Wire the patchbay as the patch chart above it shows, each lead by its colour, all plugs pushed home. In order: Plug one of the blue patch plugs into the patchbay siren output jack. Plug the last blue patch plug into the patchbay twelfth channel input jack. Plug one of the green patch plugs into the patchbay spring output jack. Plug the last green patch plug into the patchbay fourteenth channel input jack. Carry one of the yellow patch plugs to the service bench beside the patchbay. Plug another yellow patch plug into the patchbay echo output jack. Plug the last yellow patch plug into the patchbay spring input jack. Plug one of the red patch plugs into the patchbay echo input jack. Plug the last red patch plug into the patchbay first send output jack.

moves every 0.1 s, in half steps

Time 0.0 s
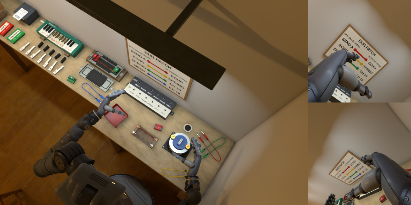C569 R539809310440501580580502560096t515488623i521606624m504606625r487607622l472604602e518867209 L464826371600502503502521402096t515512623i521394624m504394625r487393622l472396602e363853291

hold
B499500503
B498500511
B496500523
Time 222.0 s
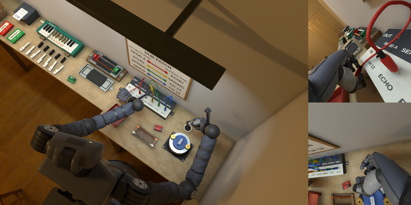C569 R554862359423560524563563545013t517527606i518567608m506543574r490541566l479539560e545843265 L456906414476595518562530428007t518469607i518438608m507457574r490460566l479461559e412858347

Lt500498500i500505500
Lt500498500i501505500
Lt500497500i500501500
Lt500496497i501505497m500500499r500500499
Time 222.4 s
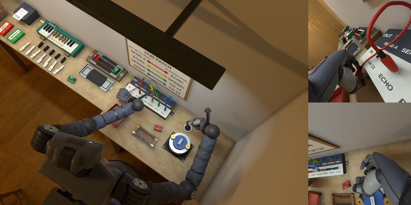C569 R554862359423560524563563545013t517527606i518567608m506543574r490541566l479539560e545843265 L456906414476595518562530428003t517467607i518442609m507457574r490460566l479461559e412858347

Lt501490494i502511493m500500497r500500497l501500498
Lt502486491i503515490
Lm500500497r500500497l501499497
Lt502486493i503515491m500500497r500500497
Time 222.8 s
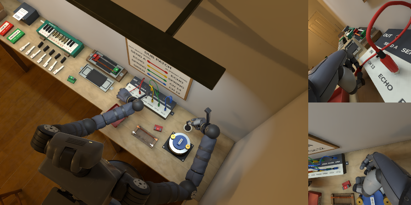C569 R554862359423560524563563545013t517527606i518567608m506543574r490541566l479539560e545843265 L456906414476595518562530428000t518465605i519443607m507457571r490460563l479461557e412858347

Lm500500497l501500498
Lm500500497r500500497l500500498
hold
Lm500500497r500499497l500500498
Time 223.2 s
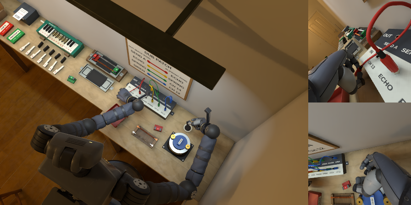C569 R554862359423560524563563545013t517527606i518567608m506543574r490541566l479539560e545843265 L456906414476595518562530428000t517465605i519444608m507457567r490460560l479460554e412858347

L500496500
L500492500m500500497r500499498l500499498
L500482502
L502472502502500498500
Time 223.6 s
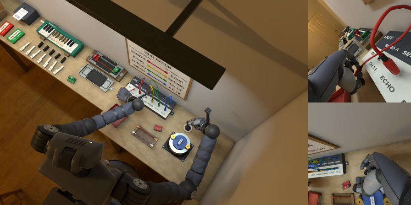C569 R554862359423560524563563545013t517527606i518567608m506543574r490541566l479539560e545843265 L456903414476595519562530428000t517465605i519444608m507457564r490459557l478459552e412858348

L505466503504502493500m500499499r500499499l500499499
L509462506508504483500
L512462511509506477500
L516464513512508472500m500499500r500499499
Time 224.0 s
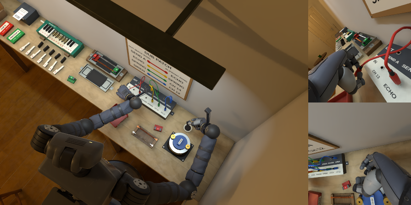C569 R554862359423560524563563545013t517527606i518567608m506543574r490541566l479539560e545843265 L459895416490596524563525427000t517465605i519444608m507456563r490458556l478458551e409860347

L519466516515510468500
L519468518515510466500e467508500
L519468516513510466500e469508500
L521468517513508466500e472508498
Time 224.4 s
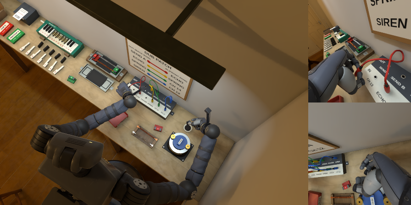C569 R554862359423560524563563545013t517527606i518567608m506543574r490541566l479539560e545843265 L463889420512594533563518425000t517465605i519444608m507455563r490457556l478458551e403861347

L521468517513508466500
L519468518515510466500
L521468517515510466500
L521470517515510466500
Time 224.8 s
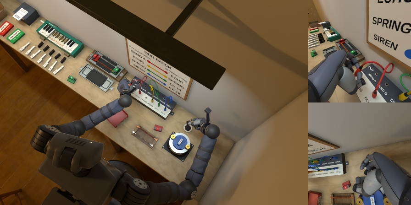C569 R554862359423560524563563545013t517527606i518567608m506543574r490541566l479539560e545843265 L470881424540582541561510422000t517465605i519444608m507455563r490457556l478458551e398863346

L519470518515510466500
L521470517513510464500
L521474517513508466500
L521478518512508470500
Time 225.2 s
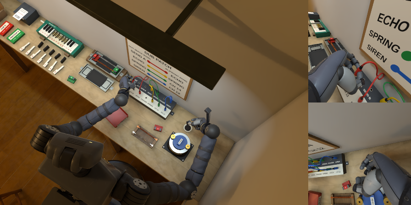C569 R554862359423560524563563545013t517527606i518567608m506543574r490541566l479539560e545843265 L475874428561565545558503418000t517465605i519444608m507455563r490457556l478458551e393864345

L520494520511508474500t503486494i503516490
L522518523508506481500
L521536527504502489500
L521546529
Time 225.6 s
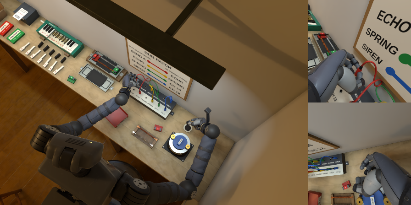C569 R554862359423560524563563545013t517527606i518567608m506543574r490541566l479539560e545843265 L480878433570554546555500417000t518465606i519444608m507455563r490457556l478458551e394864345

L517544526
L512534519
L508520512
hold
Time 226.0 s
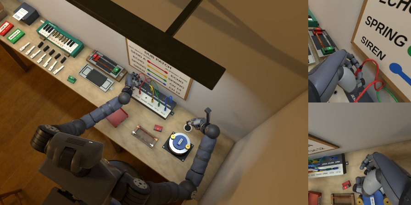C569 R554862359423560524563563545013t517527606i518567608m506543574r490541566l479539560e545843265 L482884437570554546555500417000t518465606i519444608m507455563r490457556l478458551e397863347

hold
hold
L500500500
L502502500502500500500
L502504500504500499500
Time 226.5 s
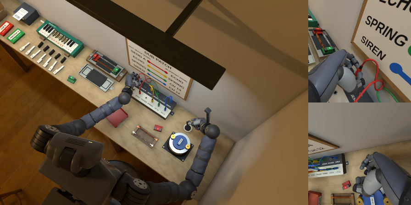C569 R554862359423560524563563545013t517527606i518567608m506543574r490541566l479539560e545843265 L483885437570554547555500417000t518465606i519444608m507455563r490457556l478458551e398863347

L500508500504500499500
L500510500504500499500
L500510502504500499500
L500510500
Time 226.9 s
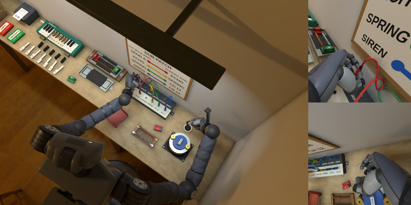C569 R554862359423560524563563545013t517527606i518567608m506543574r490541566l479539560e545843265 L483886437570552548555502417000t518465606i519444608m507455563r490457556l478458551e398863346

L498510502
L493506505
L495502503
L506500493
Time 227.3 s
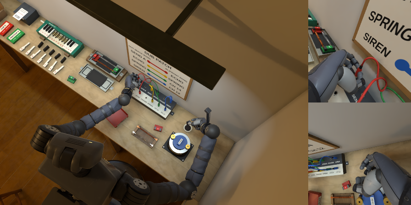C569 R554862359423560524563563545013t517527606i518567608m506543574r490541566l479539560e545843265 L482888438571552548555503417001t518465606i519444608m507455563r490457556l478458551e398863346

L510500492
L505500505
L498502510
L495502497
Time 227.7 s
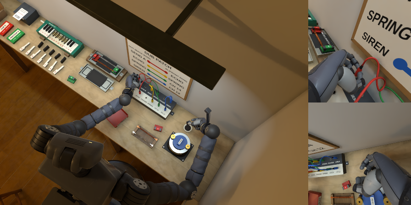C569 R554862359423560524563563545013t517527606i518567608m506543574r490541566l479539560e545843265 L483888438571552548555503417001t518465606i519444608m507455563r490457556l478458551e398863346

L498502489
L506502501
L507504507
L496504501
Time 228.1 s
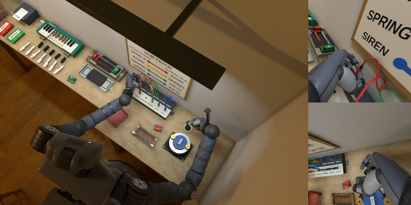C569 R554862359423560524563563545013t517527606i518567608m506543574r490541566l479539560e545843265 L483888438571552548555503417001t518465606i519444608m507455563r490457556l478458551e399863346

L493504494
L505504497t502487494i504516489
L510506502
L497506505
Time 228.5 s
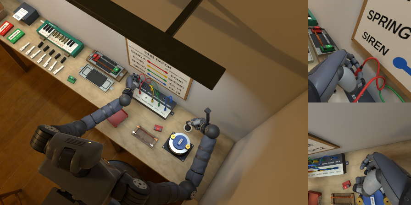C569 R554862358423560524563563545013t517527606i518567608m506543574r490541566l479539560e545843265 L483888438571552549555503417001t518465606i519444608m507455563r490457556l478458551e399863346

L489508504
L496510499
L503510496
L505510497
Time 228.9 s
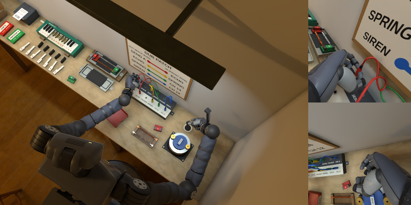C569 R554862358423560524563563545013t517527606i518567608m506543574r490541566l479539560e545843265 L482888438571551549555503417001t519465605i519444608m507455563r490457556l478458551e398863346

hold
hold
hold
L505504503
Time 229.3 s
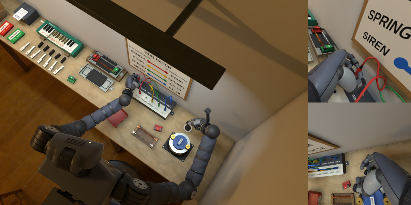C569 R554862358423560524563563545013t517527606i518567608m506543574r490541566l479539560e545843265 L483888438571551549555503417001t519465605i519444608m507455563r490457556l478458551e398863346

L507498506
L498498500
L487498491
L497498493
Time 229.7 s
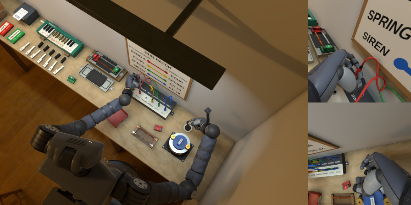C569 R554862359423560524563563545013t517527606i518567608m506543574r490541566l479539560e545843265 L482888437571552548555503417001t519465606i519444608m507455563r490457556l478458551e398863345

L512500500
L505500505
L491500506
L495502497
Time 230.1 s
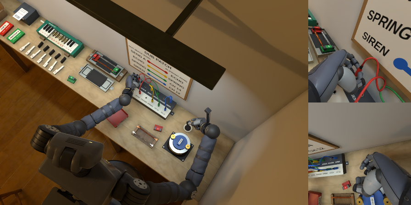C569 R554862359423560524563563545013t517527606i518567608m506543574r490541566l479539560e545843265 L483888438570552548555503417001t519465606i519444608m507455563r490457556l478458551e398863346

L508500489
L506502499
L498502512
L495502503
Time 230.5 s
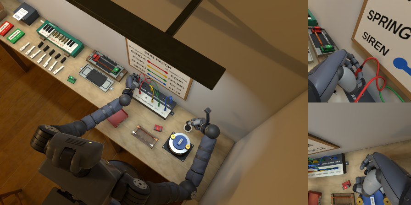C569 R554862359423560524563563545013t517527606i518567608m506543574r490541566l479539560e545843265 L483888438571552548555503417001t519465606i519444608m507455563r490457556l478458551e399863346

L498502487
L503502495
L510500510t501486494i504516488
L506504509
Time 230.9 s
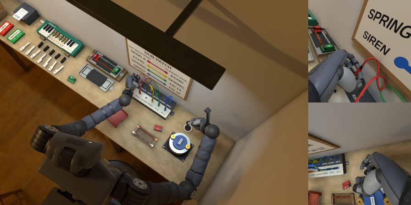C569 R554862359423560524563563545013t517527606i518567608m506543574r490541566l479539560e545843265 L483889438571552548555503417001t518465606i519444608m507455563r490457556l478458551e399863346

L498506498
L493506494
hold
hold
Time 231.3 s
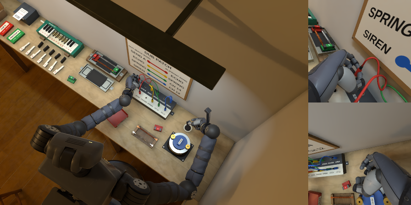C569 R554862359423560524563563545013t517527606i518567608m506543574r490541566l479539560e545843265 L483889437571552548555503417001t518465606i519444607m507455563r490457556l478458551e399863345

hold
hold
hold
L500502500
hold
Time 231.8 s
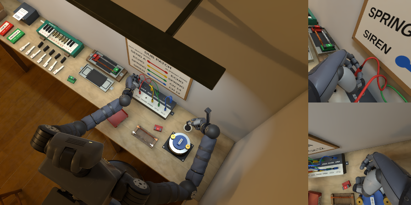C569 R554862359423560524563563545013t517527606i518567608m506543574r490541566l479539560e545843265 L483890438571552548555503417001t518465606i519444607m507455563r490457556l478458551e399863345

L500502500
hold
hold
L500508500500500502500t503480490i505520484
L500512500499500504500t503479488i505521482
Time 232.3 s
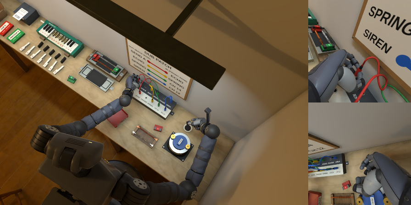C569 R554862359423560524563563545013t517527606i518567608m506543574r490541566l479539560e545843265 L483890438570552548555503417000t518465606i519444607m507455563r490457556l478458551e399863345

L500514500496500507500
L500518500492500509500e502494511
L500522500492500511500
L498524500494500509500
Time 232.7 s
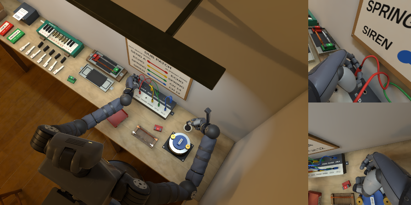C569 R554862359423560524563563545013t517527606i518567608m506543574r490541566l479539560e545843265 L483892438567558546555503416000t518465605i519444607m507455563r490457556l478458551e400862347

L498524500495500505500
L498532500
L498536500
L498538500t502478487i504521486
